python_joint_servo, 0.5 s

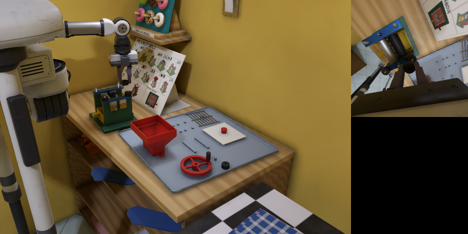R joints -84 109 85 109 70 88 -91, 649 208 200, 0 -1 -100, 91 -41 0, 26. Torso joints 620. Base. Camera -77 -887 693, 61 65 -46, 73 -68 1
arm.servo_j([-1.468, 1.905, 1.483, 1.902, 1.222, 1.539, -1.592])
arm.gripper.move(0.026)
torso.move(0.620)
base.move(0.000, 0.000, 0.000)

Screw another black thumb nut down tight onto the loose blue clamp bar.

arm.servo_j([-1.464, 1.899, 1.528, 1.751, 1.238, 1.556, -2.208])
arm.gripper.move(0.000)
